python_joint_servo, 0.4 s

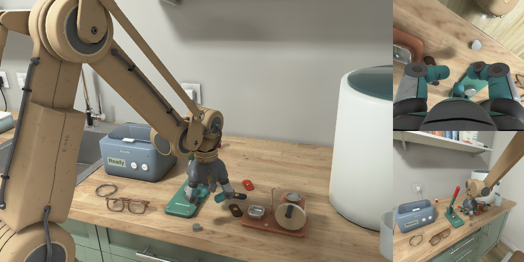R joints 17 26 142 0 90 -107, 472 -139 73, 0 0 -100, 1 100 0, 34, tips 0 -28 109, 24 14 109, -23 14 109. Torso joints 144. Camera -280 -460 630, 83 38 -41, 39 -92 -6
arm.servo_j([0.305, 0.449, 2.485, 0.000, 1.571, -1.867])
arm.gripper.move(0.034)
arm.move_thumb(0.000, -0.028, 0.109)
arm.move_index(0.024, 0.014, 0.109)
arm.move_middle(-0.023, 0.014, 0.109)
torso.move(0.144)

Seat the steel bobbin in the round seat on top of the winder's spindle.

arm.servo_j([0.301, 0.421, 2.571, -0.001, 1.570, -1.646])
arm.gripper.move(0.036)
arm.move_thumb(0.000, -0.029, 0.110)
arm.move_index(0.025, 0.014, 0.109)
arm.move_middle(-0.024, 0.014, 0.110)
